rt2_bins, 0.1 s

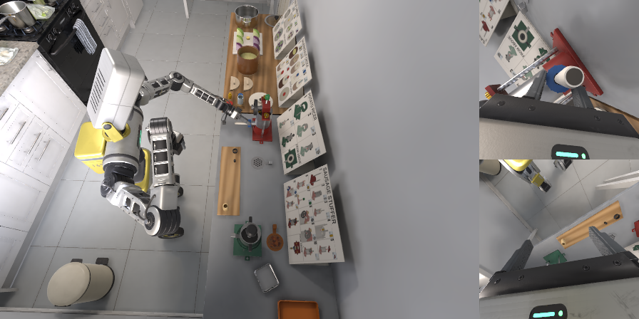R 260 -120 380, 0 1 -100, 50 87 1, 110. L 646 269 70, 80 -48 -37, 13 74 -66, 48. Base. Camera 436 -575 1161, 9 47 -88, 99 -14 3

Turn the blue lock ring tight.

0 128 128 128 128 128 128 0 127 128 128 169 121 127 156 128 128 128
